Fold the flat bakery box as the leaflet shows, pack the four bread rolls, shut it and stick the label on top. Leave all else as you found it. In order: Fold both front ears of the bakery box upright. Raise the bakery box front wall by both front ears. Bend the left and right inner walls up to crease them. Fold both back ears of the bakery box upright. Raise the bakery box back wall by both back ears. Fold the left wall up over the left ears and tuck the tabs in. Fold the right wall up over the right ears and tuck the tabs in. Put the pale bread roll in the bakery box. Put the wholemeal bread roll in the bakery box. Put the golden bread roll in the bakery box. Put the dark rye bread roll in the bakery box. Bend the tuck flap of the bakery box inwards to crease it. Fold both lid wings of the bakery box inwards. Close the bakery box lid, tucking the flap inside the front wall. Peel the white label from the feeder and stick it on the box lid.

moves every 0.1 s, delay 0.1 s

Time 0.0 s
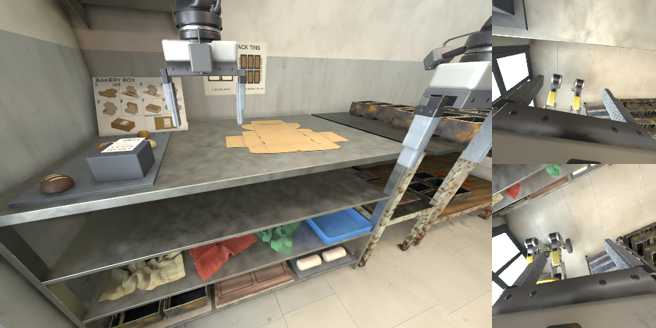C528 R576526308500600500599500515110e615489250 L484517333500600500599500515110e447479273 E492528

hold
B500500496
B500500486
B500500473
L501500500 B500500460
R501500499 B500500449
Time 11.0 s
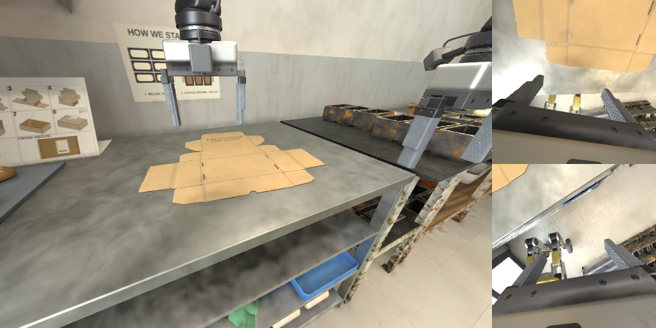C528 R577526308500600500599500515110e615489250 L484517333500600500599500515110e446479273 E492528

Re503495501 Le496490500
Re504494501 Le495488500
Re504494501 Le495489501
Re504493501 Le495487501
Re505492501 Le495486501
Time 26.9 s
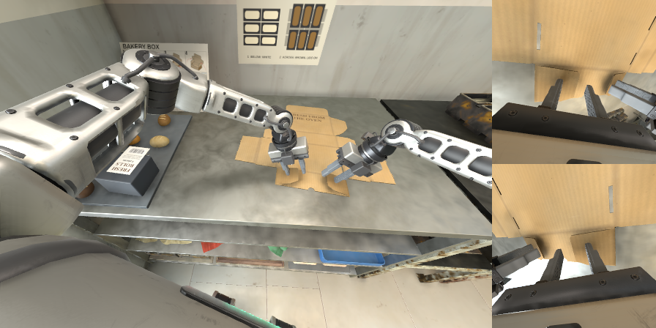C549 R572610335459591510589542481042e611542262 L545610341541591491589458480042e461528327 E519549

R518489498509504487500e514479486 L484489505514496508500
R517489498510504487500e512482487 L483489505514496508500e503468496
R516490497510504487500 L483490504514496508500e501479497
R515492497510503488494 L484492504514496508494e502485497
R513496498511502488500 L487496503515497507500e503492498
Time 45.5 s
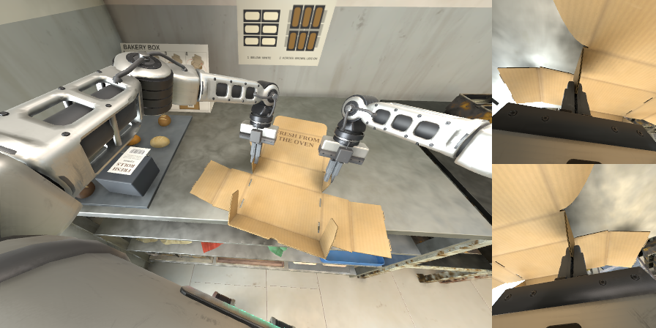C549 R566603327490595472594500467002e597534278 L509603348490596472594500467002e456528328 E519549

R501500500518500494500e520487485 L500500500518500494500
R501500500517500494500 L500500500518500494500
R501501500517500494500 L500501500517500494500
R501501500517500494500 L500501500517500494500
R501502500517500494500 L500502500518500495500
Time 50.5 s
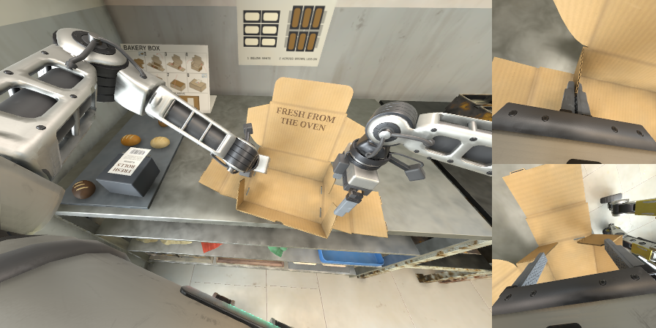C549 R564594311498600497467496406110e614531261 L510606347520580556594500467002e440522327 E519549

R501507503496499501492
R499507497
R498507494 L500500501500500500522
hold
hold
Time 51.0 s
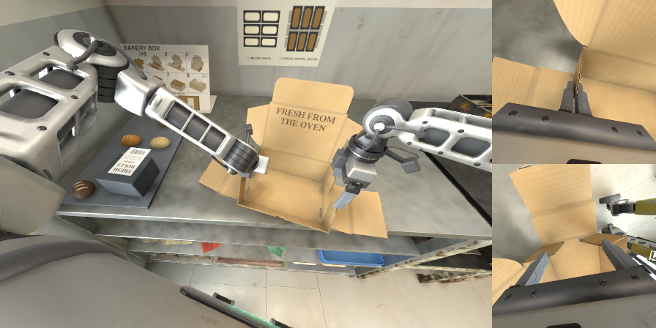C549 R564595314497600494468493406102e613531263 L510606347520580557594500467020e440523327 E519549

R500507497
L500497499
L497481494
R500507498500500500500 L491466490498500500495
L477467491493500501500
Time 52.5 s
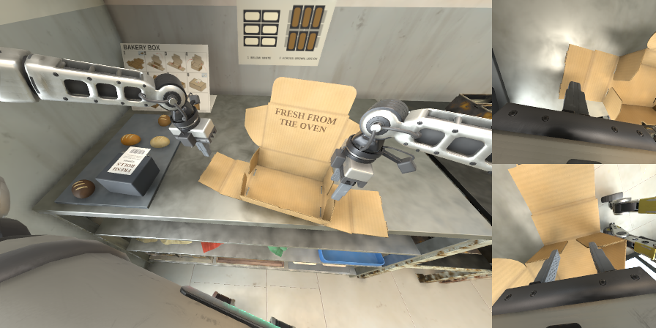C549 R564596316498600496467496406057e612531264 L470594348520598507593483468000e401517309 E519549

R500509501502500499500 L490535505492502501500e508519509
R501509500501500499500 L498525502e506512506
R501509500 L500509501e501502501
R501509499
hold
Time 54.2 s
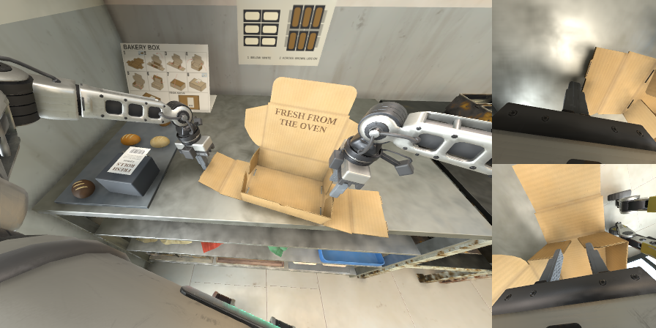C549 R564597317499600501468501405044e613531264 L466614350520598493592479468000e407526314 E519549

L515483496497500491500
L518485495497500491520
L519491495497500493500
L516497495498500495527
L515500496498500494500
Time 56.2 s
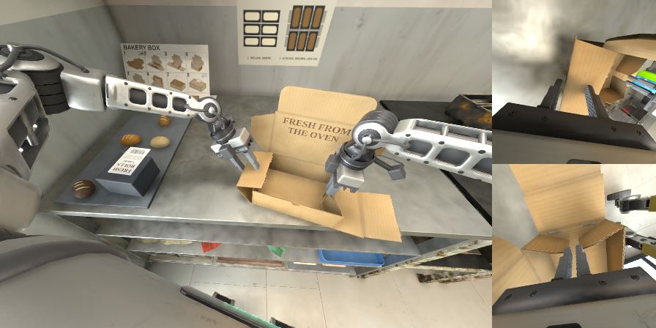C549 R563601317499600500467500405009e612533265 L507599337549586483581448472044e418523321 E519549

L507503498505500514500
L504504499503500510500
L501503500502500506500
L501504501
hold
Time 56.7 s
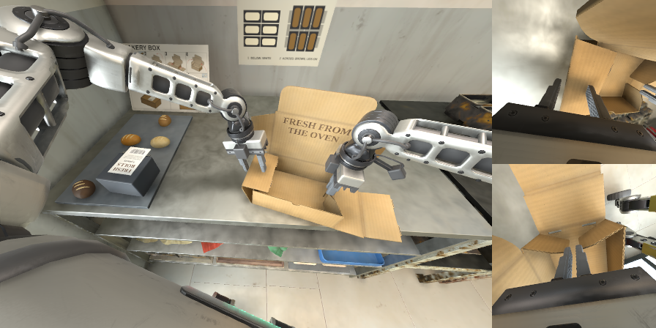C549 R563601317499600501467500405009e612533265 L510599336529595490590469469048e431515325 E519549

hold
R504505498 L506502499498500497500
R507505497 L512500498497501494497
R510505496 L513500497498501494500e503504501
R511506496 L511501497499500497500
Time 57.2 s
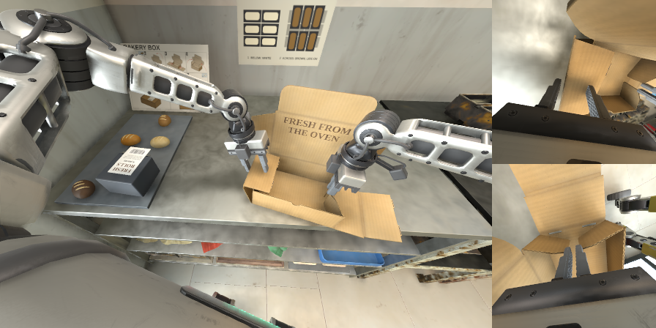C549 R564600317499600501468500405009e612533264 L512598335533594488589465469045e431517325 E519549

R511507496 L510502497
R510507496 L509503498500500502500
R508508496 L507504498501500505500
R506509497 L505504499502500507503
L503503500502500505500
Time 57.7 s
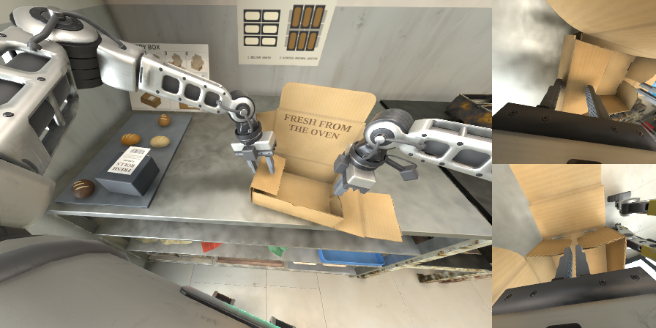C549 R567599316499600501468501405008e615532261 L516598333533594488588465469046e436515326 E519549

hold
hold
hold
hold
L502504500505499505504
L504506500511498509500
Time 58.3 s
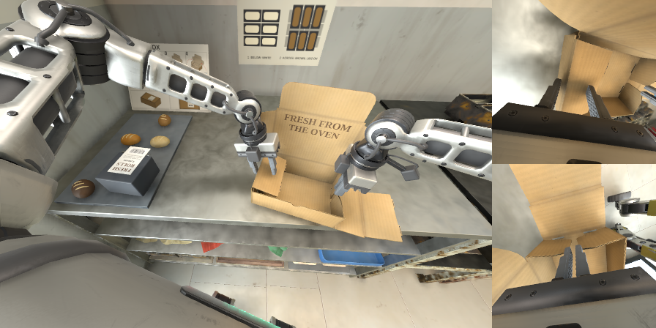C549 R568599316499600501468501405008e615532261 L517599333528595490590470469049e439514326 E519549

L504508500514498510500e527487500
L502509502515498509500e523495500
L501511504516499507500e518504501
L500513505517499505496e514509502
L498515505517499501500e507514503
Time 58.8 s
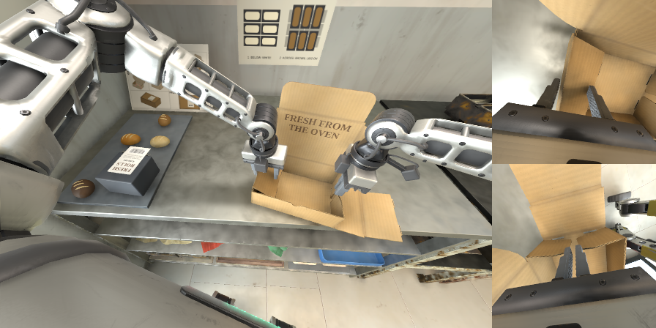C549 R568599316499600501468501405008e615532261 L518603334513598516594493467053e450510326 E519549

L497516506516499498491e502518503
L496514507514500497500e500517502
R503509498 L495510506511500497486e498513501
R503504498 L493507506506500498500e492511501
R503500498 L493505504502500500500e490509501
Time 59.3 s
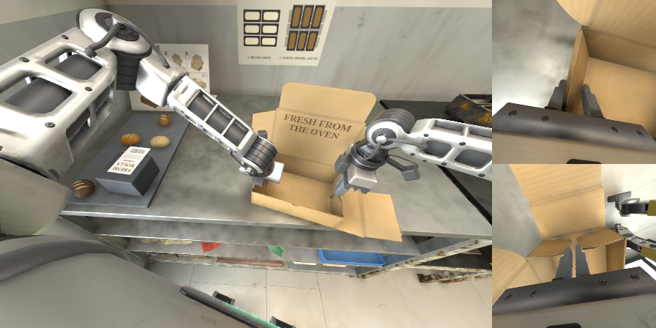C549 R568599316499600501468501405008e615532261 L516609336515589542594500467027e452517328 E519549

R502500499 L494503504501499501473
L496502503
hold
hold
hold
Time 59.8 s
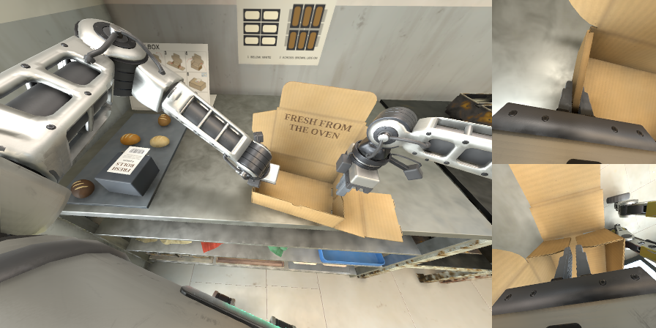C549 R568598315499600500468500405009e615531261 L514610337515588545594500467008e449520328 E519549

hold
hold
hold
L500505500499500500508
L500510500
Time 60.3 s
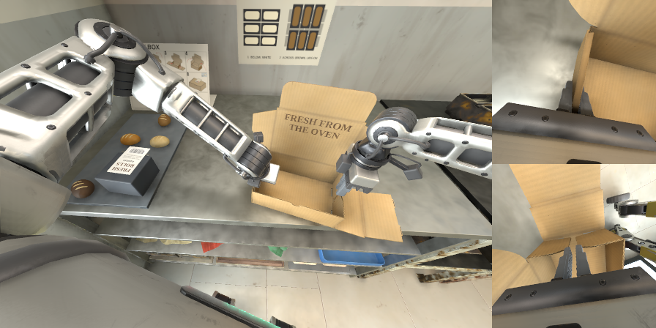C549 R569599315499600500468500405009e615531261 L514610337515588545594500467008e449520328 E519549

L500515500
L499518500
L499517500
L499518500
L499518500
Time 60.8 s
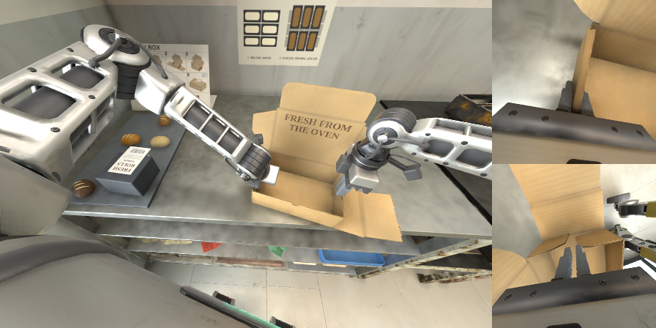C549 R569599315499600500468500405009e615531261 L515612337516588545594500467009e449521328 E519549

hold
hold
hold
hold
L500519500
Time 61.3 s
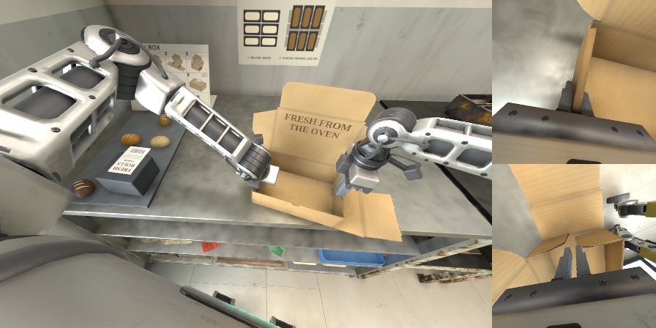C549 R569598315499600500468500405009e615531261 L515612337515588544594500467009e450522328 E519549

L500522500
hold
hold
L500521501501500499500
hold
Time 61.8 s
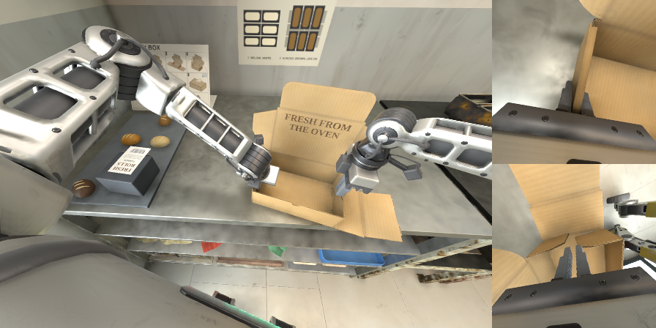C549 R569598315499600500468500405009e615531261 L515612337515589543594500467009e450522328 E519549

hold
L500520501
hold
L500521501
L500522501
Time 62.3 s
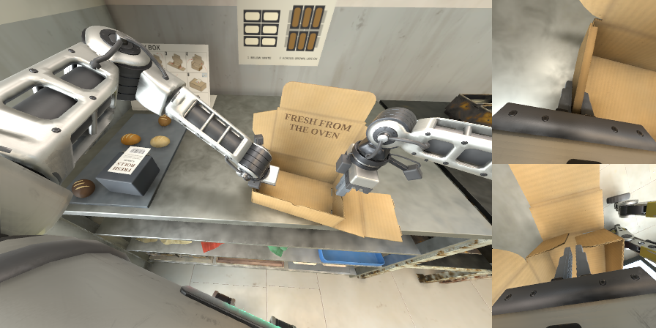C549 R569598315499600500468500405009e615531261 L515612337515589543594500467009e450522328 E519549

L500524501
hold
hold
hold
hold
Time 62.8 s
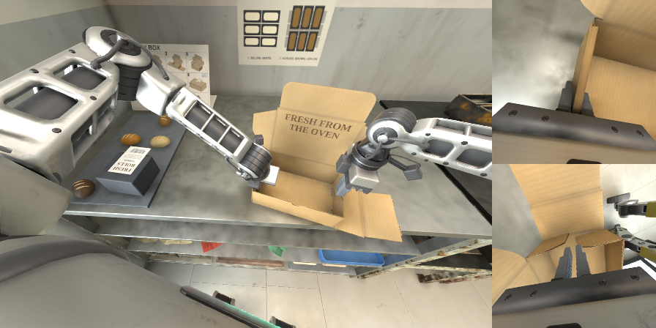C549 R569598315499600500468500405009e615531261 L515613337515589543594500467009e450522328 E519549

hold
hold
hold
hold
hold
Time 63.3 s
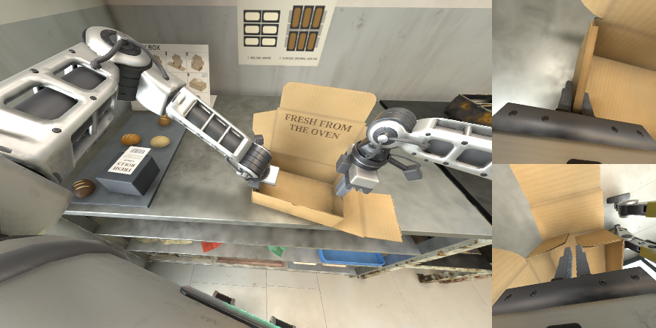C549 R569598315499600500468500405009e615531261 L515613337515589542594500467009e450522328 E519549

hold
hold
R501505502
R502507501
R502507501
hold
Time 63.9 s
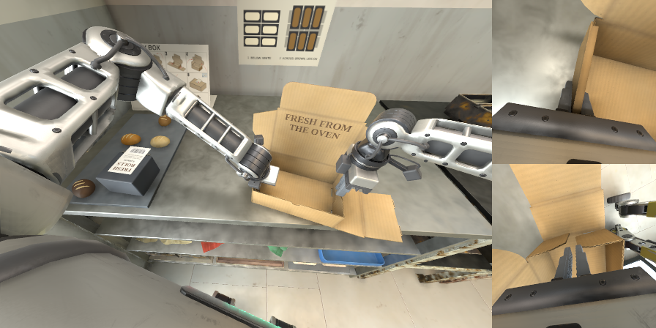C549 R569599315499600501468500405009e615532261 L515613337515589542594500467009e450522328 E519549

hold
hold
R500506500
R500508500
hold
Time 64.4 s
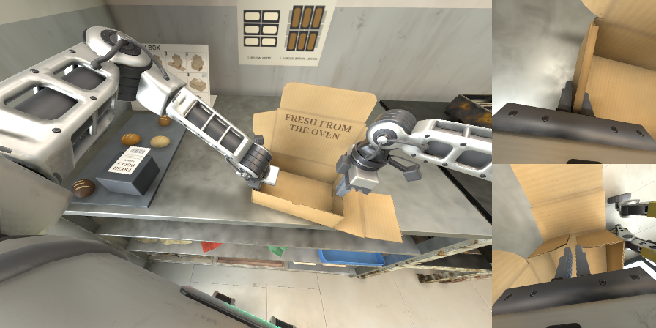C549 R569599315500600501468501405009e615532261 L515613337515589542594500467009e450522328 E519549

hold
hold
hold
L499522502503499499490
hold
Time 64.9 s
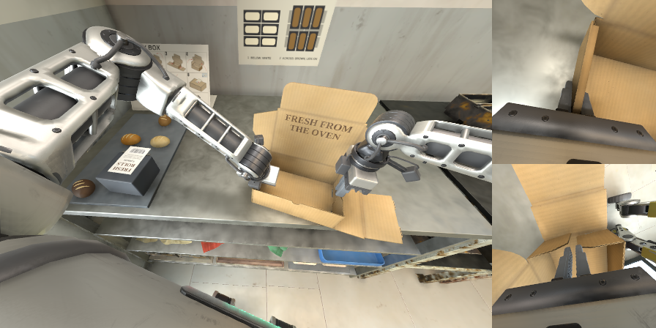C549 R569600316500600501468501405009e615532261 L515613337515590542594500466009e450522328 E519549

hold
hold
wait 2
L499521503504500502507
L498521504505500505511
L497521504507500509500e517517501
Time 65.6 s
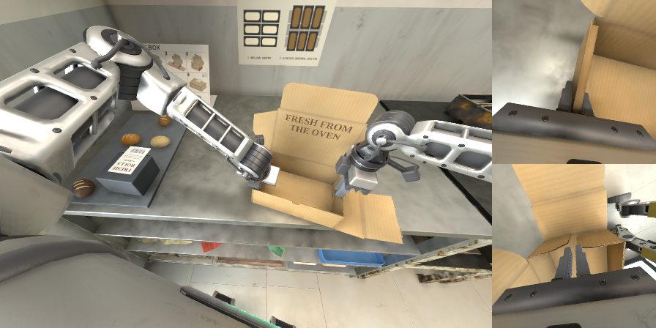C549 R569600316500600501468501405009e615532261 L515613337514590542594501466020e450522328 E519549

L497521505508500510500e516523500
Le512522500
L500522503
hold
L500521503505498503500
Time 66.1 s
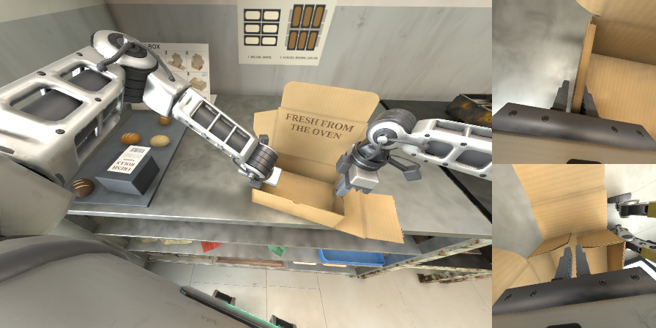C549 R569599316500600501468501405009e615532261 L514612337507589544593510464020e452523328 E519549

hold
hold
L503505503503498497500
L505491502501497492500
R501505499 L504489503503498494500
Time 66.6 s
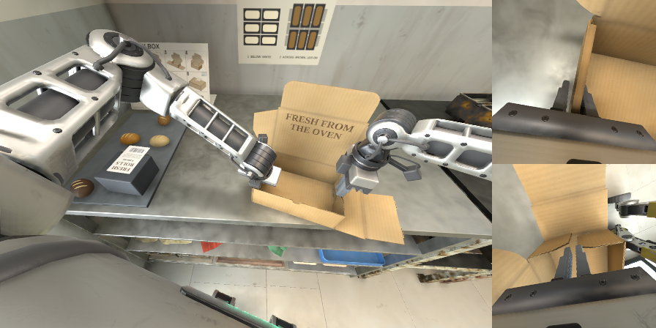C549 R569599315499600500468500405009e615532260 L514611336510590542593506465020e451523328 E519549

L502493501
hold
hold
hold
hold
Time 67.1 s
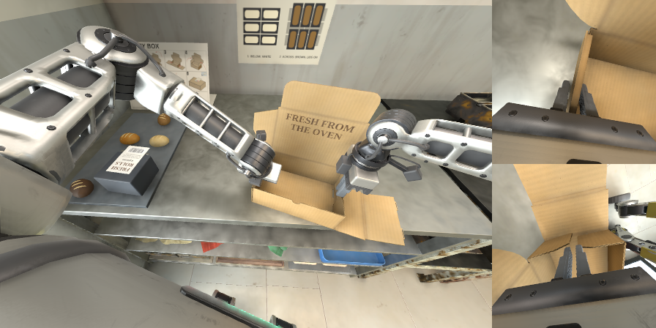C549 R569599315499600500468500405009e615532260 L515609337513589545594504466020e449522328 E519549

hold
L499502499
hold
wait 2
R500492499500494500500e501492499
R501482499500488500500
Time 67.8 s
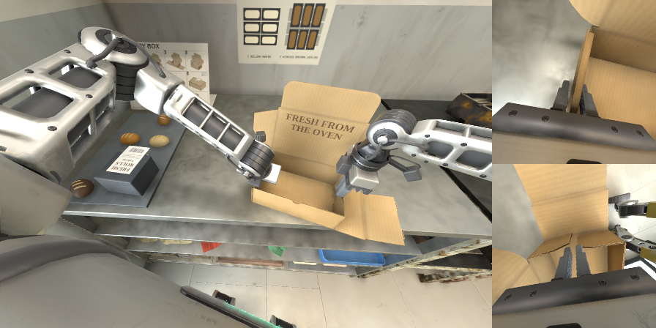C549 R569600315499600500468500405009e615532260 L514609336513588545594504466020e449522328 E519549

R509485497502484500500
R519496493502482501500 L500501500
R523501492502482502500
R523502491502481502503
R522502491502481501503
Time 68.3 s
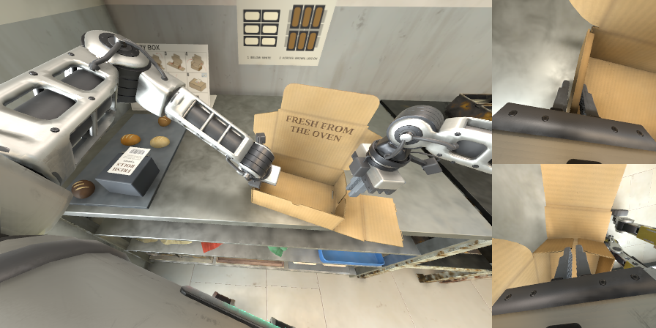C549 R574596312498600502493502400009e619530254 L514611336513588545594504466020e449523328 E519549

R522501491502481501495
R522501491502481502500
R523501491502482502500
R523502491502482501500
R522501492502481501500
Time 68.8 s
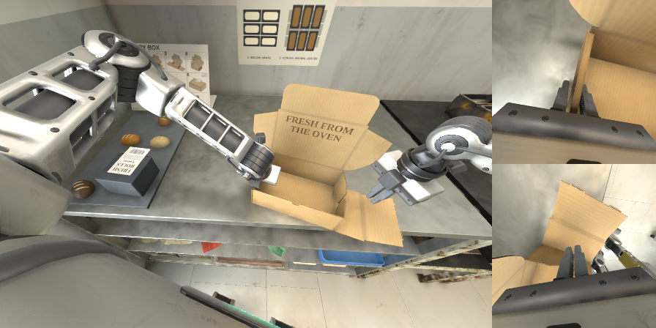C549 R586596307494600504528506404005e625530242 L514611337513588545594504466020e449523328 E519549

R522501492502481501500
R522501491502481502504
R522502490502481502504
R522502490502481501500
R522502491502481501500
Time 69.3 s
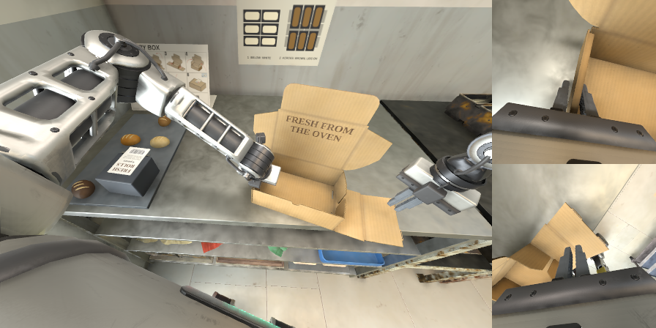C549 R599597302489599505559511420008e628530231 L514611337513588545594504466020e449523328 E519549

R521503492503481501500
R517508493503481502500
R512514495504482502503
R509519497504482502503
R507519497504483502495
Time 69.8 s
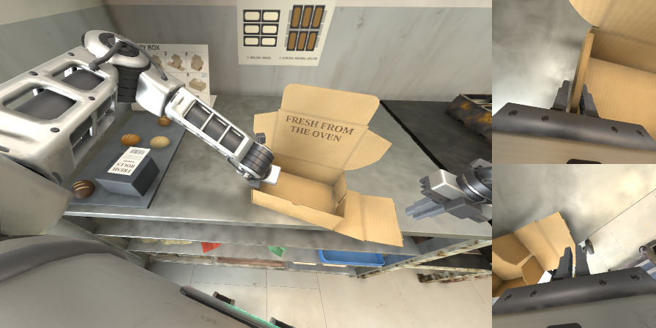C549 R609600298484599506583517446008e629531224 L514611337513588545594504466020e449523328 E519549

R504513498503489501500
hold
hold
hold
hold
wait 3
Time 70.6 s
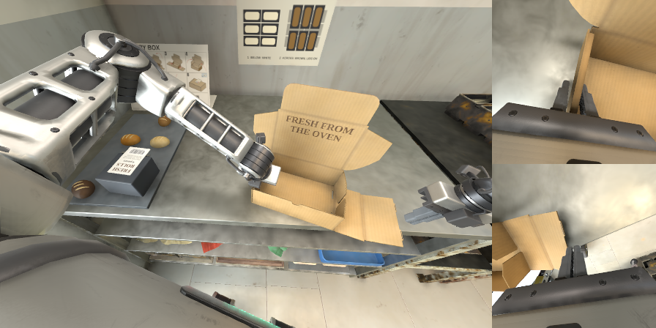C549 R612606297481598507591521465002e629533224 L514611337513588545594504466020e449523328 E519549

L500499500
hold
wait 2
R497516500 L501503500500500498495
R494529500e499505508 L501506500500501497490
R493522501e499503507 L501509500499501498500
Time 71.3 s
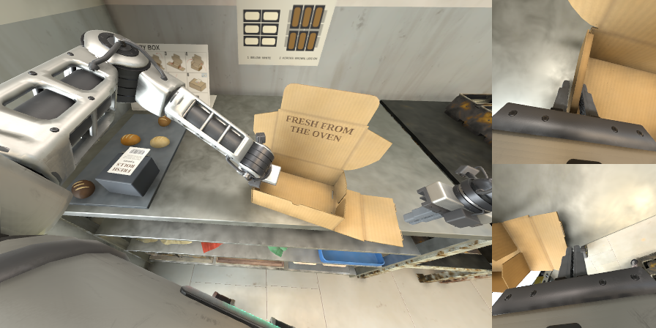C549 R611608297481598508591521465002e629534224 L515611337514588545594503466015e448523328 E519549

R494505503500500501500 L500509500499501498497
R492493503501500504500 L500506501
R488487504503500507500 L500506500500500500495
R484485506503500509500
R481486507503500509519
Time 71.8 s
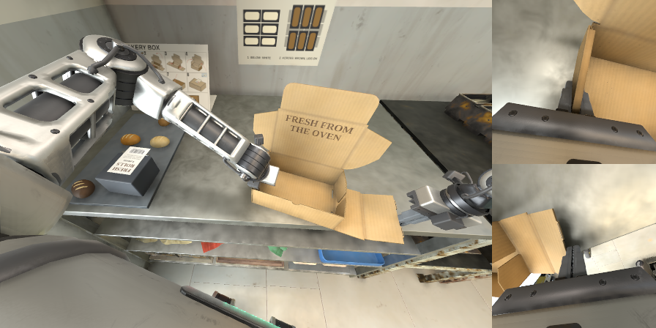C549 R608610298476597510590526465001e628534226 L515612337517588544593500464009e447524328 E519549

R480491508503499508500
R487496505
R494499503500500502500
hold
hold
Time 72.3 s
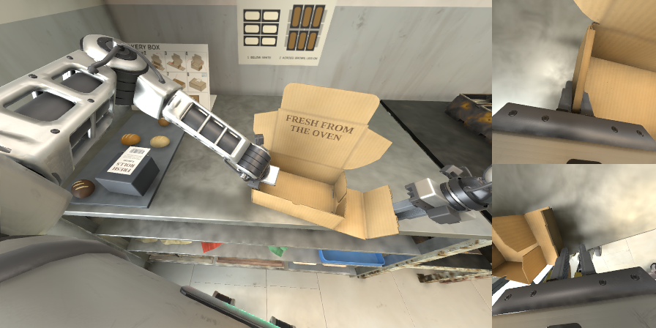C549 R600606301466593513587536467020e628534226 L515612337517588544593500464009e447524328 E519549

L500501501
hold
hold
hold
hold
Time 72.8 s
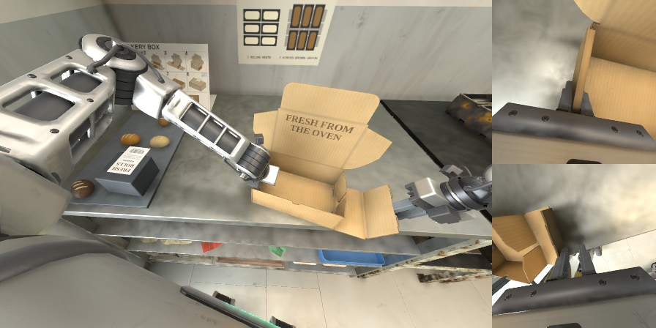C549 R600606301466593513587537466020e628534225 L515612337517588544593500464009e447524328 E519549

R493502502501500503522 L501503499
R486502505503501506540 L501506499500501501500
R482499506504501510531
R481495508505500512500
R478492509506499514500
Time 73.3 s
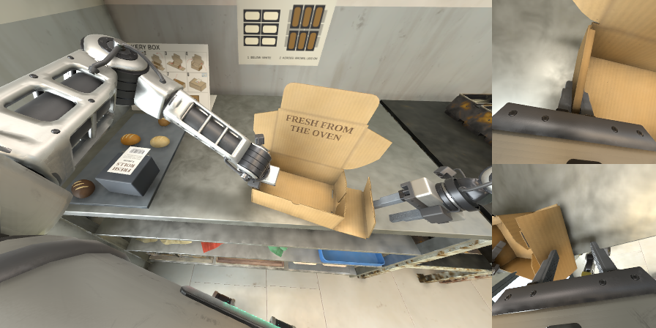C549 R595605303456588517582547468061e628535225 L515612337516588544593501464009e448524328 E519549

R473491511506500516500
R469493512506500517500
R469496513506500515494
R472497512503500508500
R475496510500500501494
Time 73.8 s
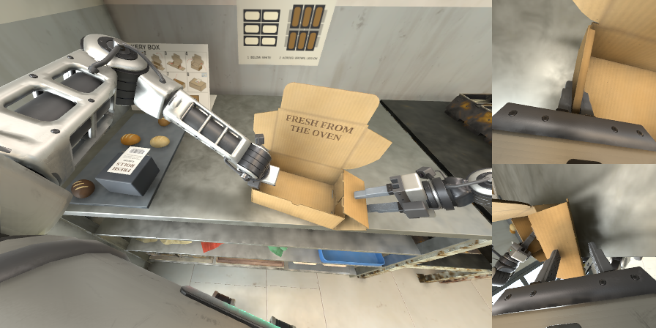C549 R580602309434571526566571474055e627539227 L515612337516588544593501464009e447524328 E519549

R478495508496500492500
R484495506494500485496e498484522
R486496506493499483500
R488497506493500483500
R489498505494500483500
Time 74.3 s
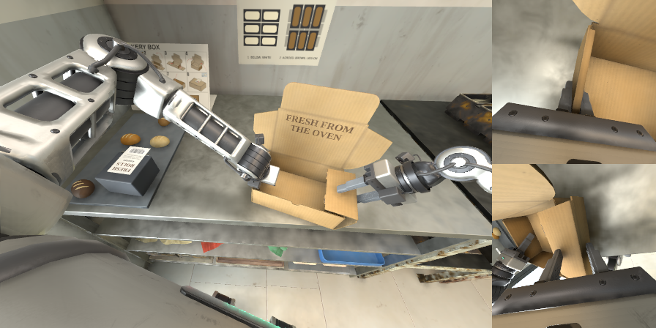C549 R570599312450584519579554470046e626535236 L515612337517588544593501464009e447524328 E519549

R491499505494500483500
R494501504495500486500
R496502503496500490503
R499502501498500495500 L500506499
hold
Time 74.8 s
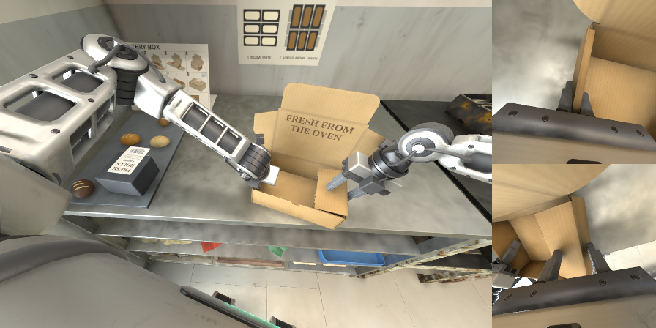C549 R566599314472595511589530466049e621530250 L515612337516588544593501464009e448524328 E519549

hold
hold
hold
hold
R498504501501501493504
R497506502503502486500
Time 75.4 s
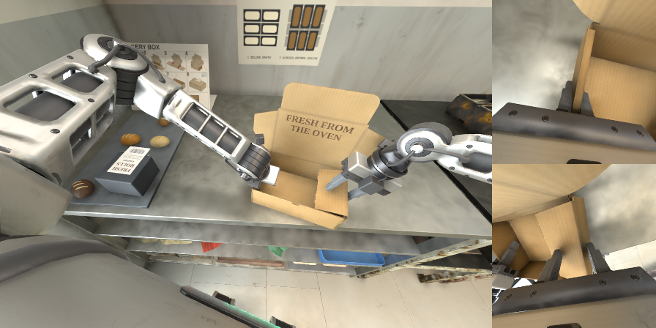C549 R566599314473596511589529465049e621530250 L515612337517588544593501464009e447524328 E519549

R497507503504502483500
R500509504505502483500
R502511504508502484500
R504513503511501486496
R505515502513501488500
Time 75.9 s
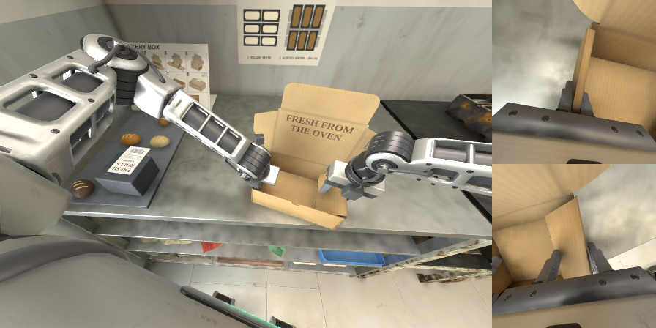C549 R566603315504597523593505463053e617528258 L515612337517588544593501464009e448524328 E519549

R506515502513500491491
R507513501512500494500
R508510501511500496486
R508506500507500497500
R507504499
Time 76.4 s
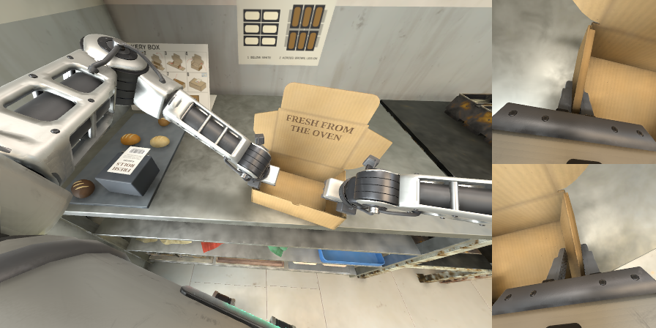C549 R569609316516588544593501464027e617533258 L515612337517588544593501464009e447524328 E519549

hold
hold
hold
R504502500499501499473
hold
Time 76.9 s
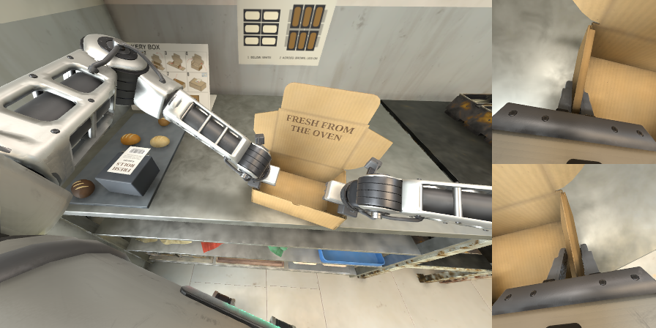C549 R570609315517588545593501464026e618533256 L515612337517588544593500464009e448524328 E519549

R503502501499500500500
hold
hold
hold
hold
